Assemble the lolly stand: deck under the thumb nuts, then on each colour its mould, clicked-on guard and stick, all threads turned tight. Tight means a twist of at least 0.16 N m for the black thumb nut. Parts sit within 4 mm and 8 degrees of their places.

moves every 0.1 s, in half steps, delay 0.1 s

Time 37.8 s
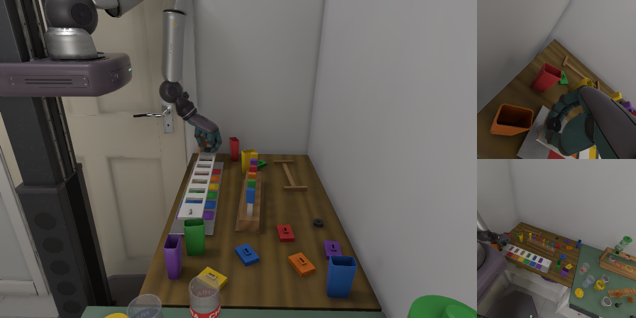C525 R474606502499600500600501501017t516531624i524561625m506563625r490543556l478542551e451470520

R499498496500488500500t500498500i500502500m500502500
R500498496500474500500t500496500i500504500m500504500
R500498496500442500500i500504500m500504500
R500498496502408499500e550516457
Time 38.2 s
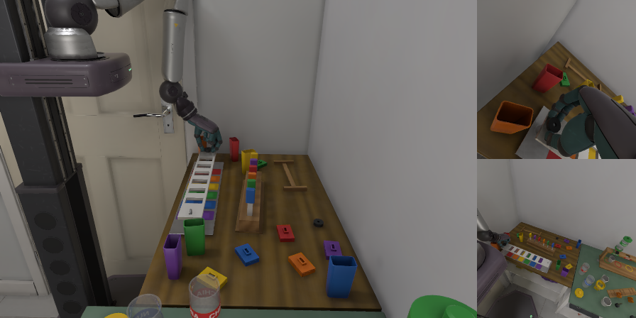C525 R474606502499600500600501508022t516528624i525564625m506566625r490543556l478542551e453470519

R499498496502384499500t500499500
R497500497502376499500i500502500r500500501l500500501
R497498497502374499500t499499500r500499502l500500503e538512459
R496498495502374499500i499502500r500498506l501498505
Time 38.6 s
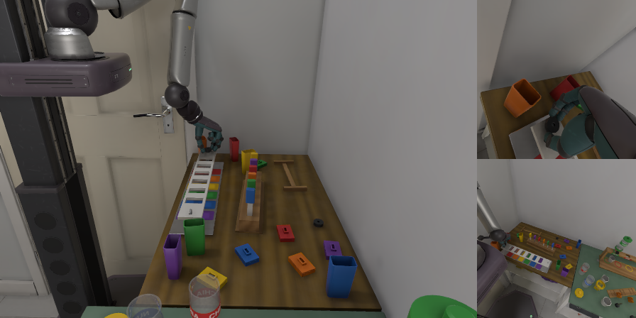C525 R474606502500600500569500572027t516525624i525567625m507568625r490543556l478542551e463473509

R498498494500374500500r500499504l501498503e516516485
R498498494500374500500l501497504e502520506
R500498496501374502500r500500502
R499500496501374502500m500501500l501499503
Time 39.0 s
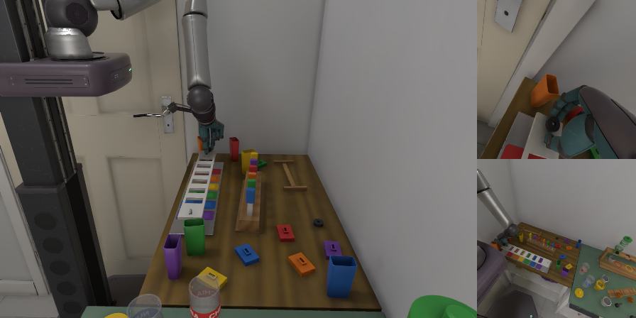C525 R474606501501600500508500600029t515525624i524569625m507568625r490541561l478540556e464475508

R500500496500376500500r500500502
R501498497500376500500r500500502e470536548
R501498497500376500500r500500502l500500501
R500498500498376501500r500500502
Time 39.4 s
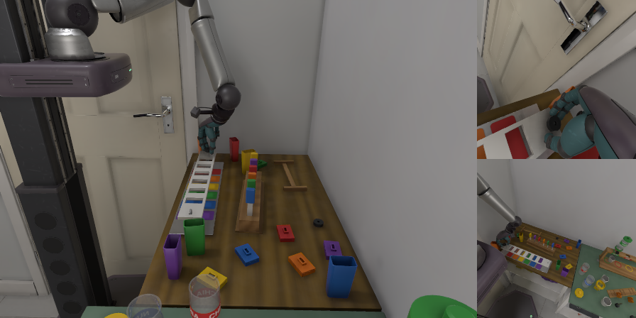C525 R474606501500600501436500577029t515525624i524569625m507569625r490541563l479539559e461480514

R500500500498376501500
R500498500500382500500r500499501
R497498499500498500500m500499500r500499501
hold
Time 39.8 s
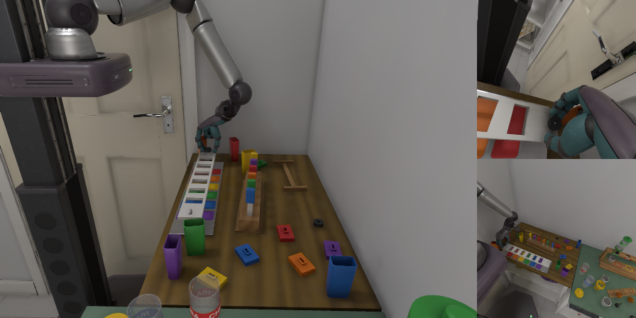C525 R475606501500600500408500539030t515525624i524569625m506570625r490541565l479539559e457484520

hold
hold
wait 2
Rm500498499e520482475
R497500499500502500500e537464451
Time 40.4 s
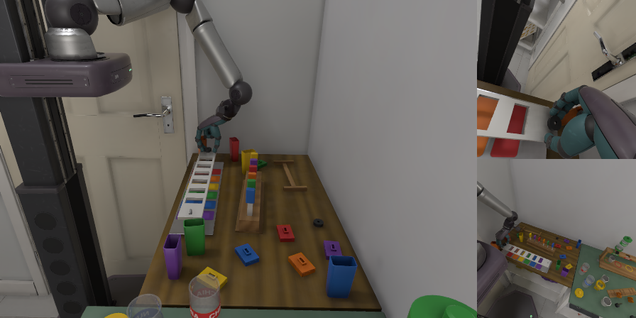C525 R475606501500600501407500537030t515525624i524569625m506570626r490540566l479539559e456484520

Rm500499500e550456431
Re550458425
Rm500501500e546462424
Re541468424
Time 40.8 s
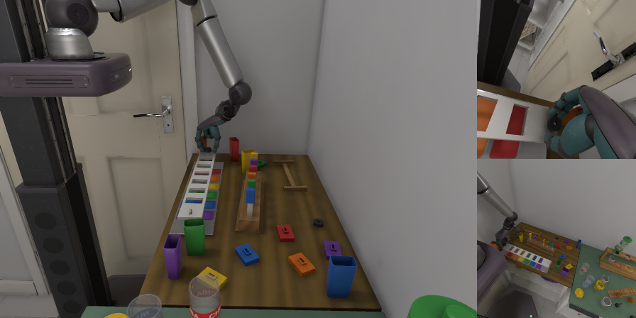C525 R475606501500600501407500537029t515525624i524569625m506569625r490540566l479539559e466476507

Re537476425
Re528486444
hold
hold
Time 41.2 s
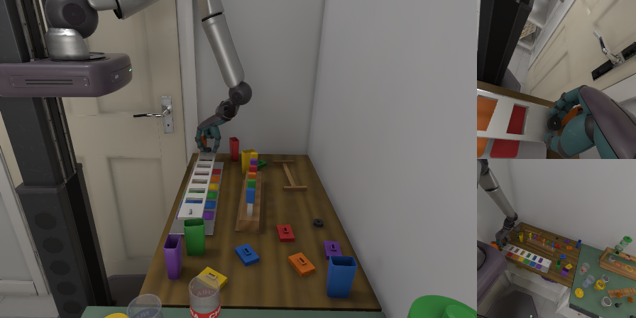C525 R475606501500600500407500537029t515525624i524569625m506569625r490540566l479539559e470473497

Rm500499500
R497498499
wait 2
R499498498500498500500
R499498498500496500500
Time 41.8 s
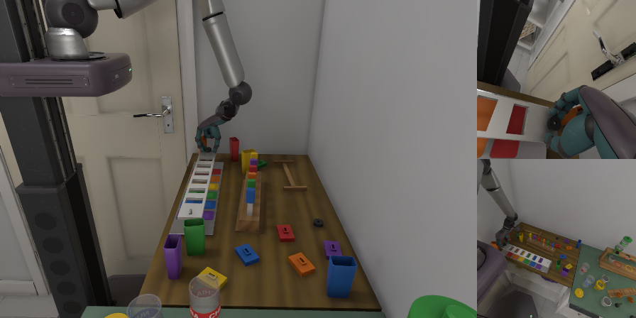C525 R475606501500600500407500537029t515525624i524569625m506569625r490540566l479539559e471472496

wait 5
R499500496
hold
hold
hold
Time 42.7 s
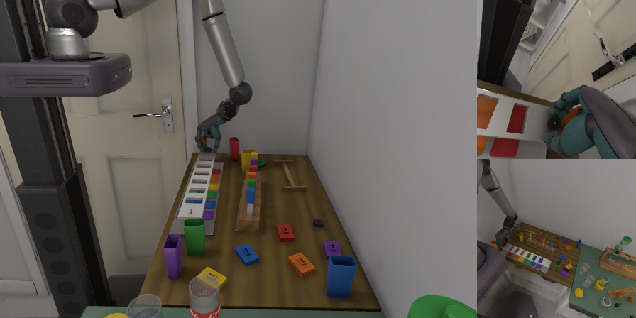C525 R475606501500600500407500536029t515525624i524569625m506569625r490540566l479539559e471473496

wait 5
R497498499500490500500m499498500
R494498502499476498500
R495498504499446498500
R497500503500424500500m500499500e453520583
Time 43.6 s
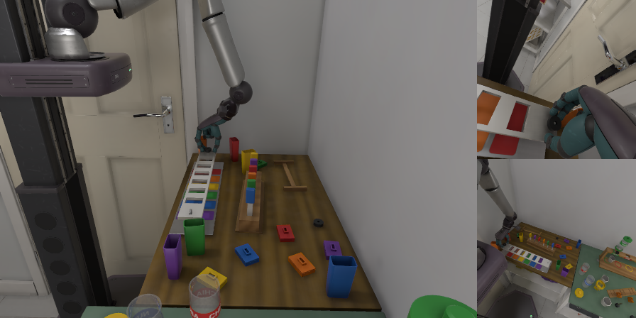C525 R475606501500600500404500527029t515525624i524569625m506568625r490540566l479539559e470473498

R498500501500436500500m501500500e454524580
Rt500504500i500495500m501495500
R499500498500490500500
R499500496t500504500i500495500m500495500
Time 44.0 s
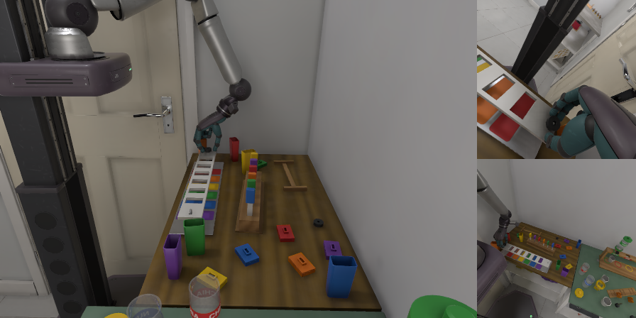C525 R474606502500600500400500494023t515528624i524566626m506565626r490540566l479539559e463476510

Rt500504500i500499500m500501500e495506508
hold
Ri499497499m500496499
Rt501509497i499492498m500491497r500500498l500501498
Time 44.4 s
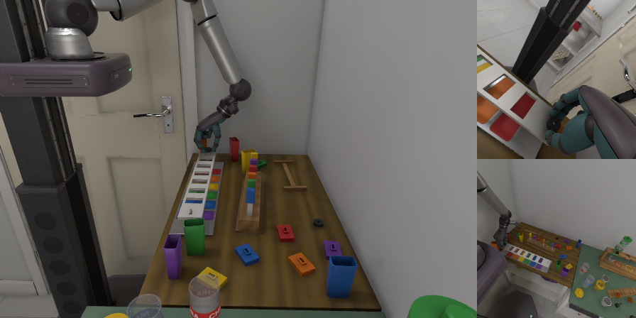C525 R475606502500600500400500494021t515530624i524566626m506566626r490540566l479539559e463476511

Rt501513496i499490498m499490497r500500497l501500497
Rt501515495i499490497m499490496r500500497l501501497
Rt501517494i498490497r500500497l501501497
Rt502519493i498489496m500489495r500500497
R499498498499508498500r500500497l500500498
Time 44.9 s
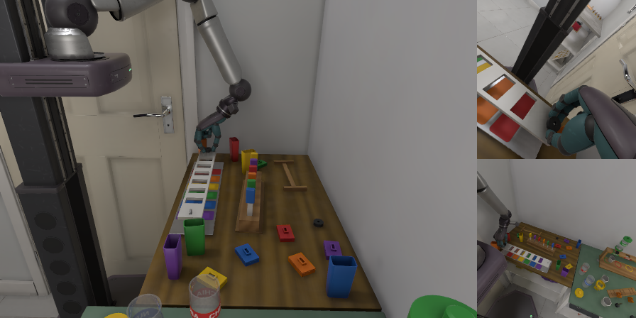C525 R474606502500600500400500494018t515531624i524563625m506563625r490540562l479540556e463476511

R499498498500522500500m500489496r500500497l500500498
R499498496500558500500l500501498
R499498496502594499500r500501497l500501498
R499498496502618499500
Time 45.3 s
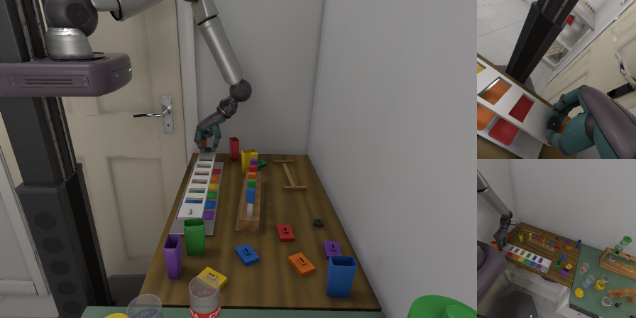C525 R474606502500600500400500508018t515531624i524563625m506563625r490540559l479540553e464476509

R499498496502626499500e541470413
R497498499500630500500i498490497r500501499l500501499
R497498499500628500500
R497498499500624500500t501516495i499492497m500491496r500501499
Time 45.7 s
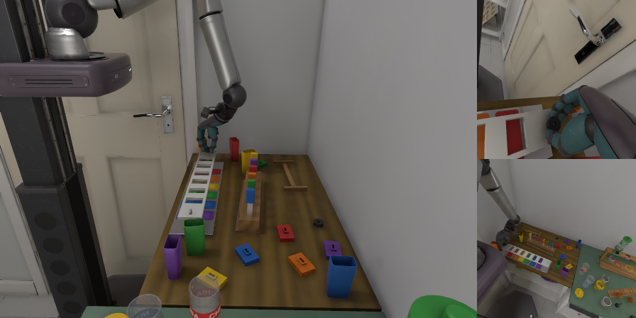C525 R474606502500600500441500580018t516530624i524563625m506563625r490541557l478541551e473470491

R497498499502616499500t500513496i499493498m500494497r499501499e526480402
R497498499502610499500
R496498500502606499500i499494499m499494498r500501499
R496498500501606502500e498506518
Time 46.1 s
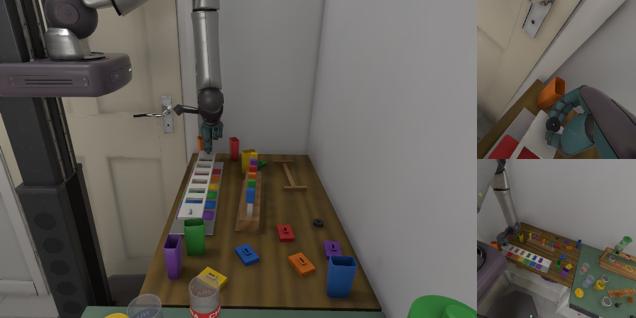C525 R474606502500600501508499600018t515529624i524562625m507563625r490542556l478542551e476467476

R496500500498610501500t502516495i499494498m499493497r500501500e476514593
R498500501499614498500t503518494i498493497m500491496e458518634
R500498500499618496500t504520493i498492497m500490495e453516626
R499498498499620498500m500490496e452510602
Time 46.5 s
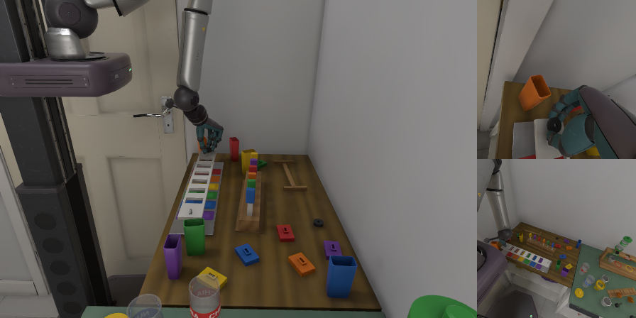C525 R474606502499600500570500572017t513530623i523561625m506563625r490543556l478542551e471470493

R499500498499624498500t505520494i499493498e427502621
R499500498499622498500e391498645
R498498501499588498500e397494622
R498498501499546498500
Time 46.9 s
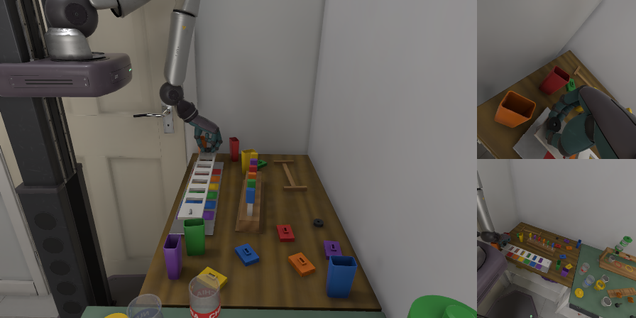C525 R474606502499600500599501514017t515530624i524562625m507563625r490543556l478542551e462470509

hold
hold
Rt502518494i498490497m499489496
Rt501512496i499493498m499492497
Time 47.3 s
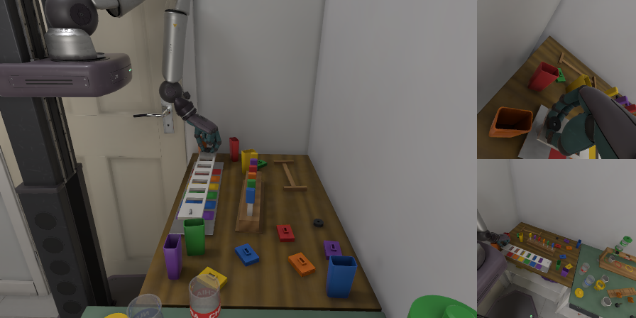C525 R474606502500600500600500494017t516531624i524563625m507564625r490543556l478542551e454469517

Rt500505499i500498499m500497499
R500498500500496500500t500499500i500501500m501501500
R499498498502488499500t500498500i500503500m501503500
R501498497502476499500t501497500i500504500m500504500
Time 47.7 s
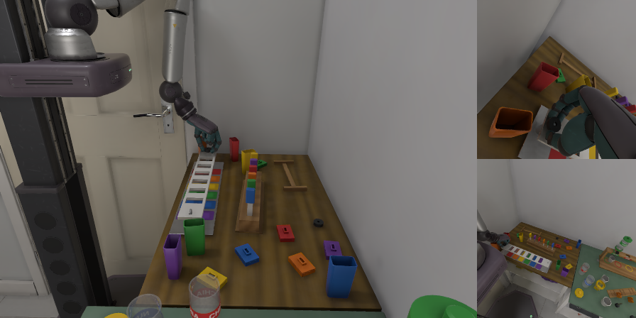C525 R474606502500600500600500494020t515529624i524563625m506564625r490543556l478542551e454469517

R502500495500446500500e541508462
R500500496500412500500t500498500m500502500
R498500494500388500500i500501500
R498498494502378499500
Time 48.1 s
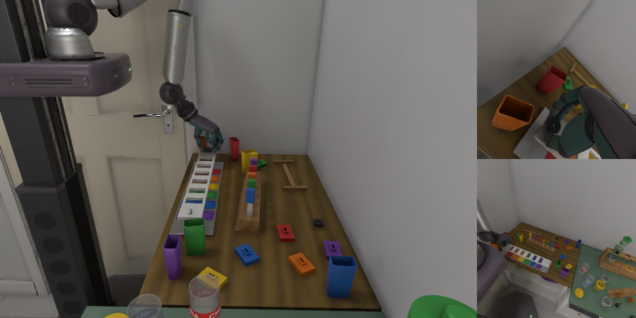C525 R474606502500600500597500524027t516526624i524567625m507568625r490543556l478542551e460470512

R497498497502374499500m500501500e541504445
R497498497502374499500i500501500r500499501l500499501
R498500494500372500500e518504474
R500500494500372500500r500499502l500500501
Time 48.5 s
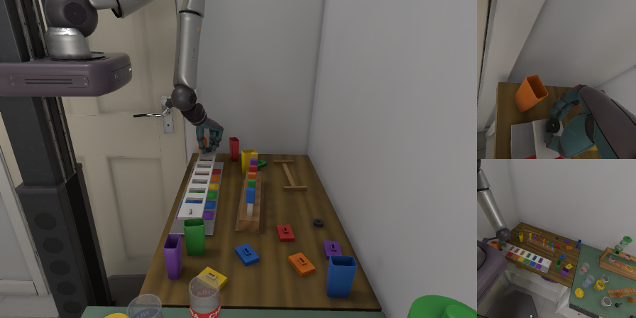C525 R474606502501600500554500584028t515525624i524568625m507569625r490543556l478542551e467471502

R500498494500372500500l501498502e498518511
R500498494500374500500r500500502l501498502
R500500494498374501500r500500502l501498503
R500500496498374501500
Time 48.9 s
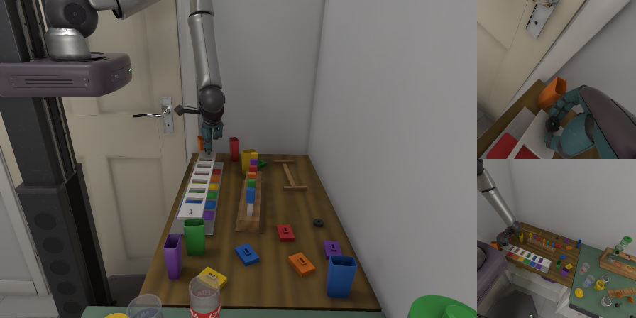C525 R474606502501600501478499598028t515526624i524569625m507569625r490542558l478539553e467473503

R501498497498374501500t500499500r500500502l500501504
R499498498498374501500l500501503
R499500498498374501500i499500500r500500502
R499500498500378500500r500500502l500500502
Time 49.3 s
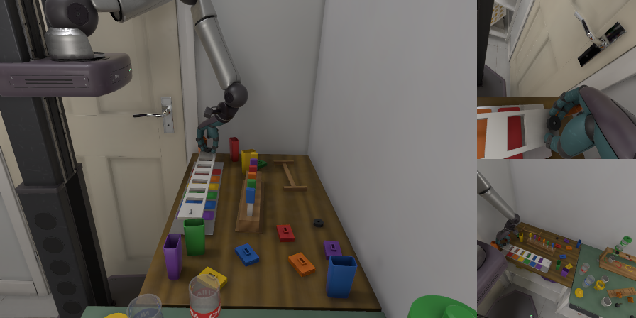C525 R475606501500600500411500545029t515525624i524569625m507569625r490542561l478540558e460480515

R500498500500410500500r500500502
R499498498500452500500t500502500i500497500m500496500r500498504
Rt500504500i500496500m500495500
Ri500496500m500499499r500499502
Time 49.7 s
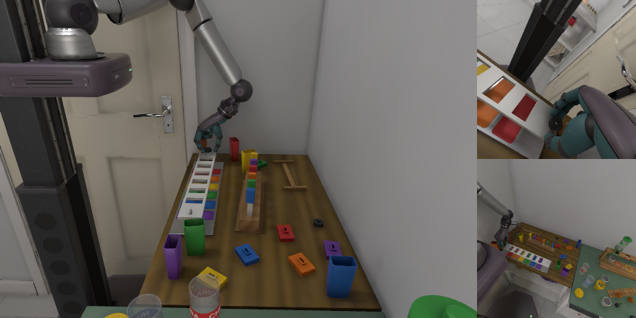C525 R475606501500600501400500498029t515525624i523568625m507569626r490541564l478540559e456482520

R497500503t500503500i500496500m500500499
Rt500503500i500496500
Rt500503500i501500500
Rt500503500i500501500
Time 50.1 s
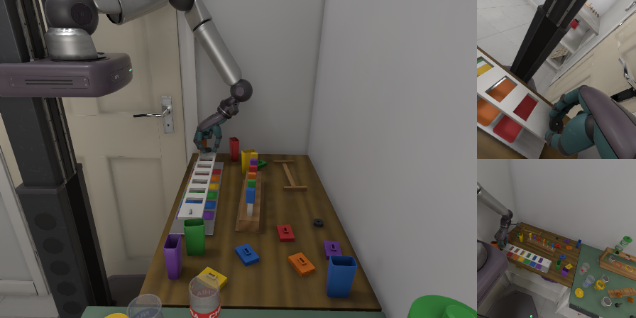C525 R475606501500600501400500497023t515529624i524564626m506570625r490540566l478540559e455482521

Rt500499500i500498500
Rt500504499i499495499m500496499r500500499l501500499
Rt501512497i499491498m500493498r500500497l501500498
Rt501519493i498489496m499490496l501500497
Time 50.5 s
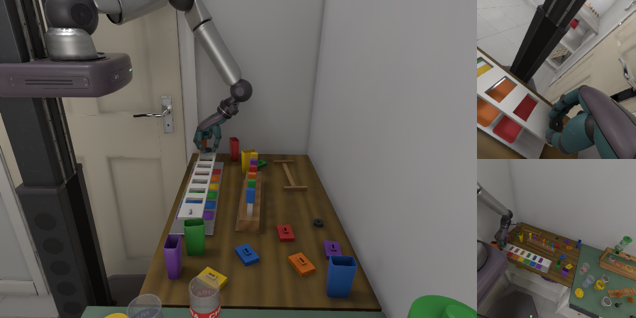C525 R475606501500600501400500497017t516534623i524563625m507568625r490540565l479540558e455482521

Rt501516494r500500497
Rt501516494i498488496m499489496r500500497l501500498
Rm500490497r500500497l500500498
Ri498489497r500500497l500500498
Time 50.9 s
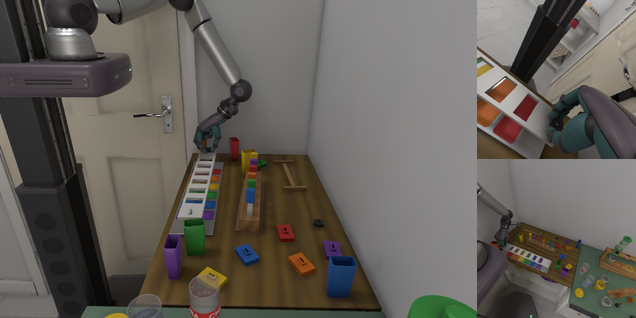C525 R475606500500600501400500497015t516535623i524561625m506567624r490540561l479540556e455482521

R497498508500506500500i498490497r500500497l500500498
R498498507500516500500
R498500505500550500500t501517494r500501498l500501498
R498500505500586500500
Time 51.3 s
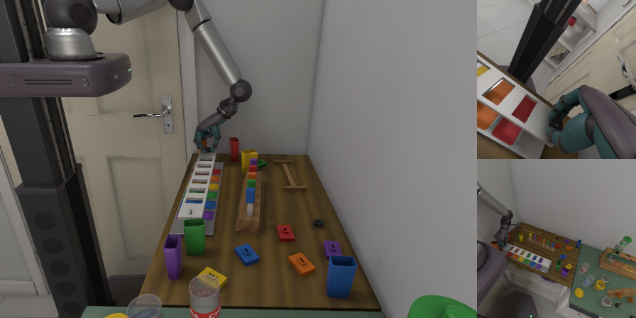C525 R475606501500600500400500503015t517534623i524561625m506566625r490540558l479540553e456482520

R500498504502614499500
R500498504502626499500t498518493m500492497r499501499l500501499e543472440
R500500504502630499500
R499498503502630499500
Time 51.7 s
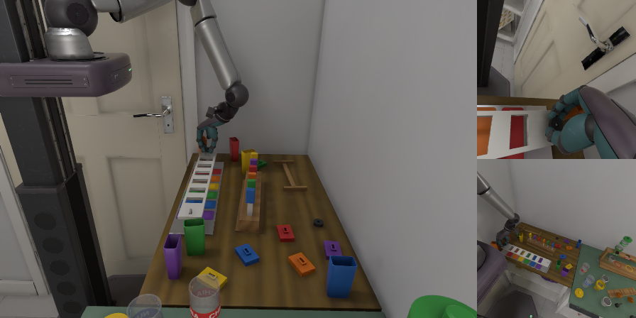C525 R474606501500600500424500565015t517534623i524561625m506566625r490541557l478541552e463479512

R501498502502630499500r500502499e528466444
R500498500502630499500
R500498500502630499500e514478464
R502498499500630500500
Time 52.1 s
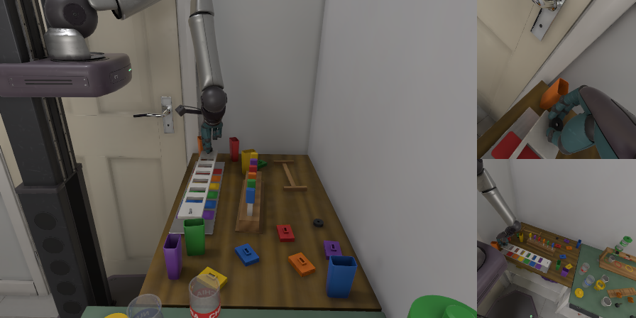C525 R474606502500600501503499600015t515534623i524561625m506567625r490543556l478542551e468472500

R499498498500628500500e495492504
R499498496499628498500
R498500494499626498500
R499500492497624499500e462498556
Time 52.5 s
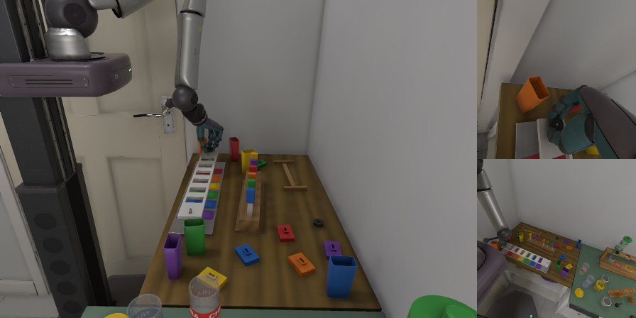C525 R474606503500600501566499575015t515534623i524561625m506567625r490543556l478542551e468471501

R500500489498622501500e447496568
R500500489498622501500t502516494m499489496e409492602
R496498491500598500500e405494597
R495498493500558500500e428498569
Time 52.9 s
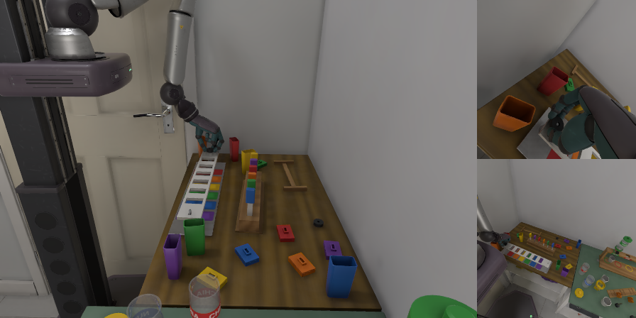C525 R475607503500600501599500510014t514535623i524560625m506568625r490543556l478542551e459470513

Re467500530
hold
R497500497497500499500
hold
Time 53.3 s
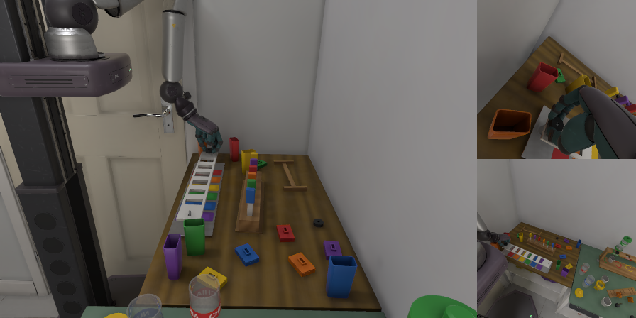C525 R474606502500600501600500493014t516535623i524560625m506567625r490543556l478542551e450470521

hold
hold
hold
hold
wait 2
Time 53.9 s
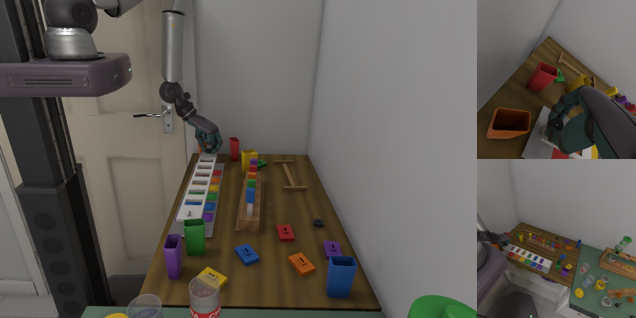C525 R474607501500600500600500493014t516535623i524560625m506567625r490543556l478542551e450470521

hold
Rt500510497i499495498m500494498
R499498503t500501500i500499500m500499500
Rt500498500i500502500m500502500
Rt500496500i500504500m500504500
Rt500493500i500509500m500507500r500499502l500500501
Rt500492501i500510500r500497503
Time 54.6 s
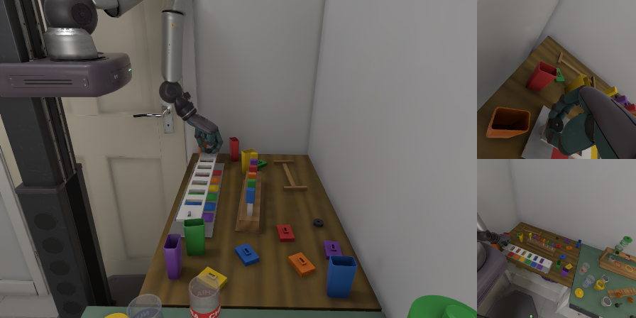C525 R474606501500600500600500493021t516531623i524563625m506570625r490543556l478542551e450470521

Rm501500500r500498506l501498505
Rt499496501i500502500m501497500r500499504l500499503
Rr500500503l501497504
Rr500500502l501498503
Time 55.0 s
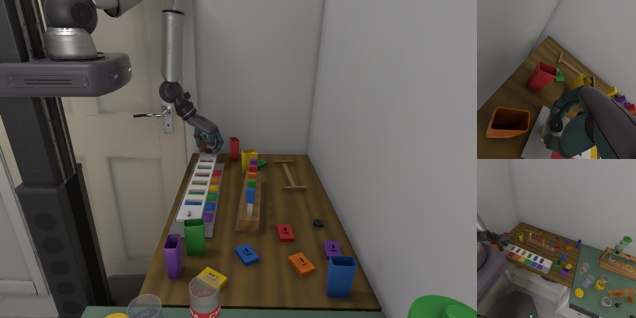C525 R474606501500600500600500493033t515524625i524572625m506572625r490540562l478540555e450470521

R498496505r500500502l501499503
R498490505r500500502
R498482505r500500502
R499478503r500500502l500501501
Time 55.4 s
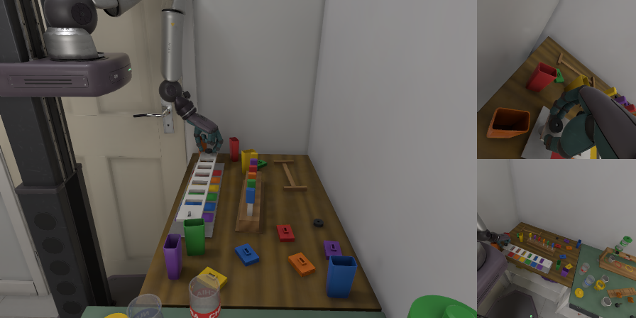C525 R474605501500600500600500494033t515523625i524571625m506571625r490540564l479539558e449469521

R500480500
R499488496l500500501
hold
hold
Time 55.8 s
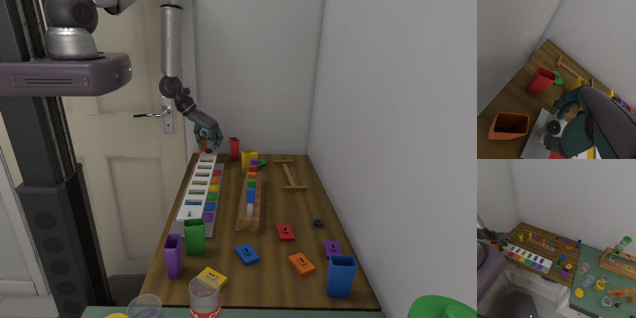C525 R474603502500600500600500494033t515523625i524571625m506571625r490540566l479539560e448466521

hold
hold
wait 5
R499498498500498500500t500504499i499499500m500499500
R499498496500496500500t501510498i499496499m500496499r500500499l500500499
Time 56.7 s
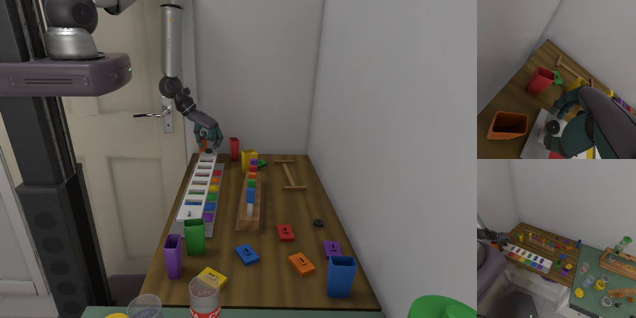C525 R474603502500600500600500494033t515523625i524571625m506571625r490540566l479539560e448466520

R502498489500488500500t500505499i500499500m500498500r500499500
R503498481500474500500t501510498i500495499m500495499r500500498l500501498e535504469
R503500481500442500500t500495501i500500501m500500501r500500501l501500501e561510446
R501500487500410500500e569512434
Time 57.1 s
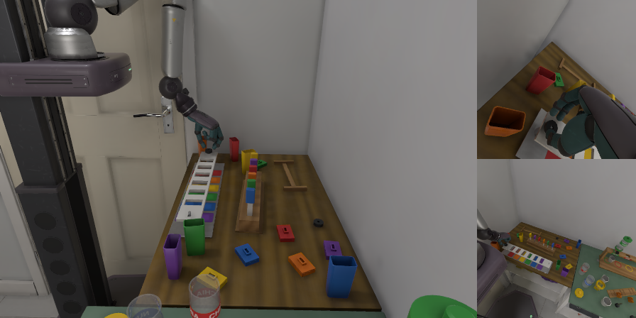C525 R475602500500600499599500510020t516532623i524567625m506567625r490540565l479539558e454467516

R500500494502386499500e568512433
R497498497502376499500m500501500
R494498496503372501500e544508446
R496498495501372502500
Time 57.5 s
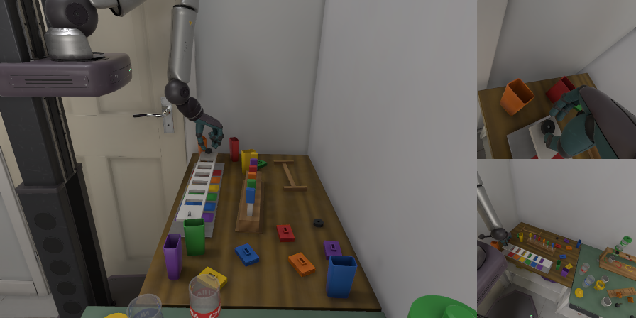C525 R475602500501600500574499567028t515525624i523569626m506568625r490540566l479539560e462468507

R498500494500372500500
R500498494500372500500e509514496
R500498494500372500500
R500498496498372501500
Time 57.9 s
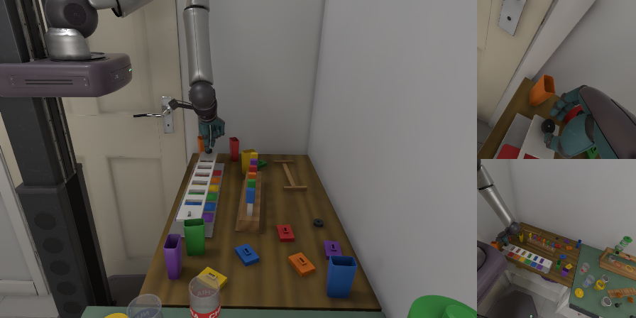C525 R475602499501600501505499600029t515525624i523569626m507569625r490540566l479539560e466470502

R500500496498372501500
R500500496498372501500e474538553
R500500496500374500500
R499498498500374500500
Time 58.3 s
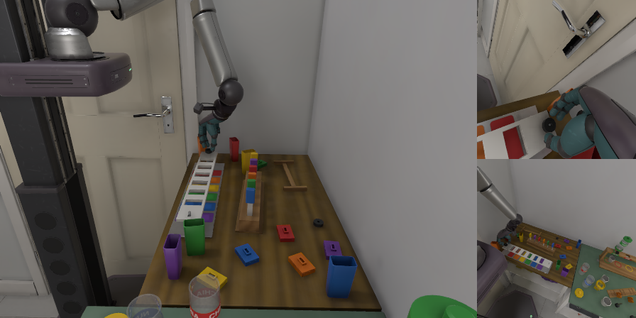C525 R475603499500600500432500573029t515525624i523569626m507569625r490540566l479539560e464474508

R499498498500374500500
R500500500498378501500
R500508500498414501500
R498518501498456501500
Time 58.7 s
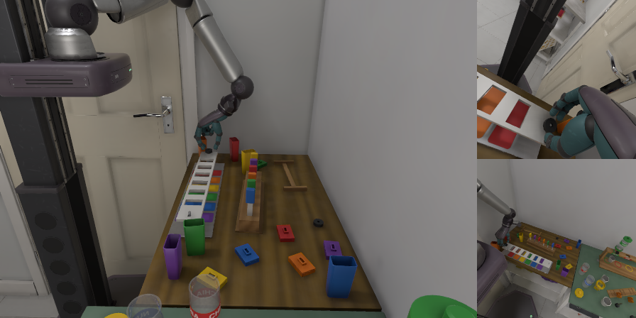C525 R476603499500600501400500508029t515525624i523569626m507569625r490540566l479539560e456480519

R498498501500498500500
hold
hold
hold
